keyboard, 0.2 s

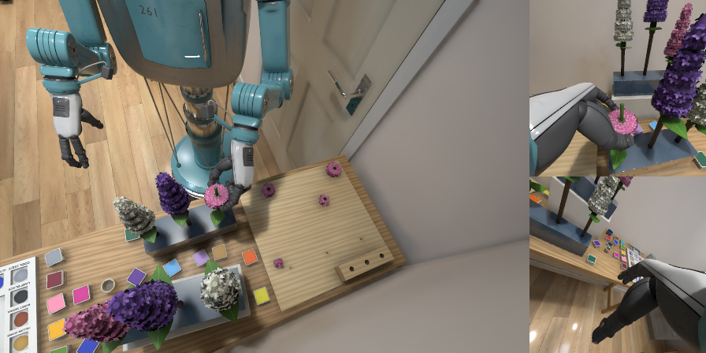R -387 590 363, 0 100 0, -7 0 -100, 96, tips 15 -12 123, 21 106 124, 4 106 125. L -54 555 223, -55 77 -32, -51 0 86, 33, tips 14 -14 124, 15 -79 125, 6 -45 62. Base. Camera 761, 9 89 44, 100 -10 0

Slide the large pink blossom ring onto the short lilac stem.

L> f28 x15 thumb 0 7 1 index -1 -6 1
